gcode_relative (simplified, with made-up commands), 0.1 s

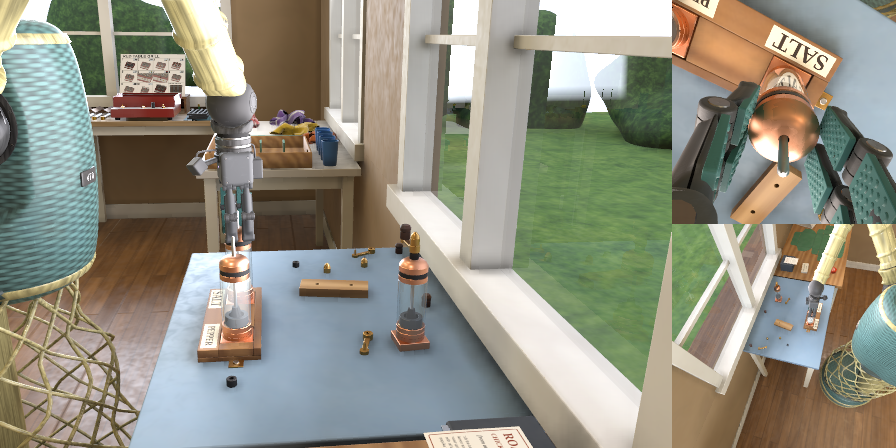R 491 -44 964, 1 0 -100, -32 95 0, 46. Base. Camera 711 -1111 1310, -3 95 -30, 100 4 1

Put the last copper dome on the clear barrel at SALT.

G91 G1 X0.0 Y0.0 Z0.0 A0.0 B0.0 C0.0 S36.1
